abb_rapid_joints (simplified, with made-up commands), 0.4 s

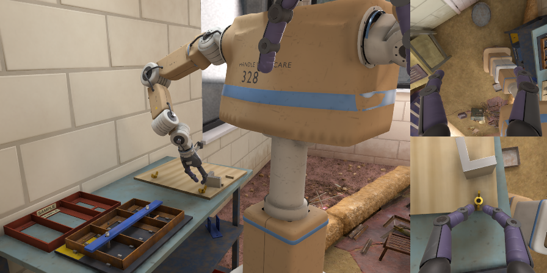R joints 38 70 -107 117 -59 -30 31, -10 -424 913, -43 -10 -90, -21 98 0, 14, tips 0 -16 146, 0 15 146. L joints 145 16 -146 69 -84 59 -151, 425 329 1388, 0 0 -100, 0 -100 0, 126, tips 0 75 146, 0 -74 147. Torso joints 713. Base. Camera 703 485 1391, -61 -75 -25, -77 64 -1
T_ROB_R: MoveAbsJ [37.7,70.0,-106.8,117.2,-58.6,-30.5,31.2], v10, fine, tool0;
T_ROB_R: g_MoveTo 14.0;
T_ROB_R: Set_thumb [0.0,-15.7,146.1];
T_ROB_R: Set_index [0.0,14.9,146.3];
T_ROB_L: MoveAbsJ [144.8,15.9,-145.9,69.1,-84.2,59.1,-151.0], v10, fine, tool0;
T_ROB_L: g_MoveTo 126.1;
T_ROB_L: Set_thumb [0.0,74.6,146.0];
T_ROB_L: Set_index [0.0,-74.1,146.5];
Set_torso [712.8];
Set_base [0.0,0.0,0.0];

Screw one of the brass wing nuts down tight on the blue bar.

T_ROB_R: MoveAbsJ [34.3,65.7,-107.1,109.1,-53.3,-29.5,26.9], v100, fine, tool0;
T_ROB_R: g_MoveTo 5.8;
T_ROB_R: Set_thumb [0.0,-10.7,146.1];
T_ROB_R: Set_index [0.0,10.9,146.3];
Set_base [0.1,0.1,0.0];
